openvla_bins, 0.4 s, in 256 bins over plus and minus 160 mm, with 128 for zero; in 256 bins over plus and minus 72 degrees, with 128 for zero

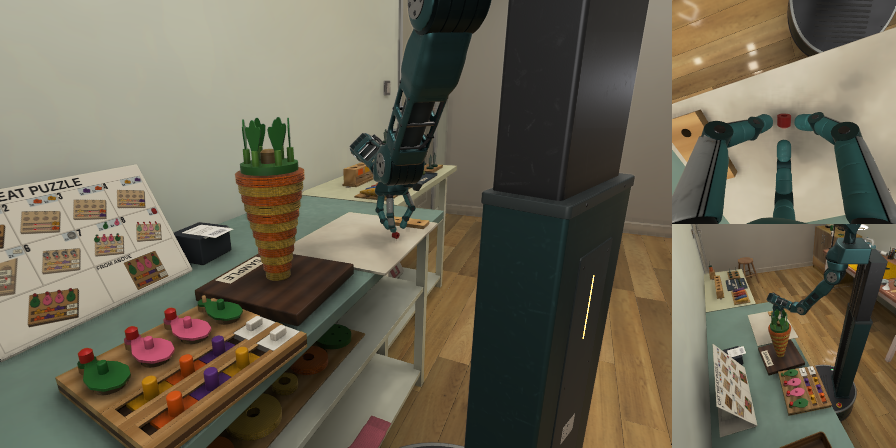R 171 4 1214, 10 97 23, -97 15 -19, 31, tips 0 -24 152, 20 12 152, -20 12 152. Base. Camera 1185, -3 -95 -30

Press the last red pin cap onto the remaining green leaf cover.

130 141 131 128 128 128 31 128 132 128 123 125 128 132 126 128 128 128 128
